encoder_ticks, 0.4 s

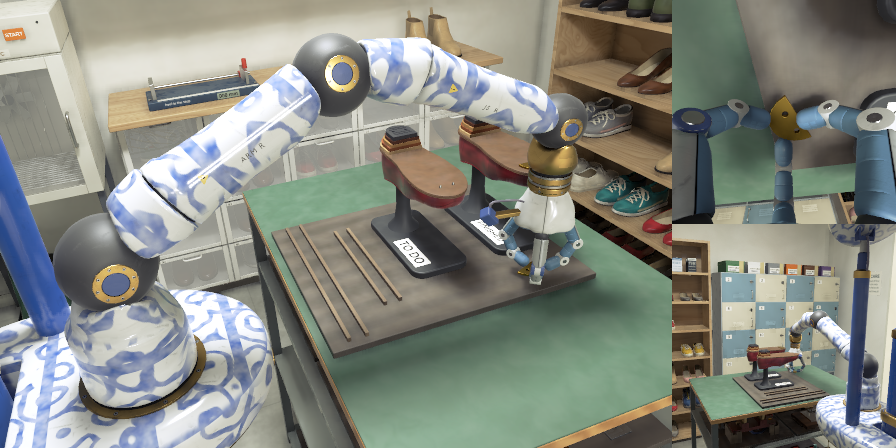R joints -9 56 -20 61 19 66 -61, 663 -2 36, -1 1 -100, 63 78 1, 28, tips 0 -23 132, 19 11 132, -19 11 133. Torso joints 531. Base. Camera 153 -591 566, 26 83 -50, 94 -34 -7
1944,2688,1824,2738,2262,2801,1356,28,0,-23,132,19,11,132,-19,11,133,531,0,0,2048

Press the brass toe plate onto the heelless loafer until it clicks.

1898,2544,1786,2788,2239,2899,1491,13,0,-20,131,15,8,131,-14,8,130,531,0,0,2048
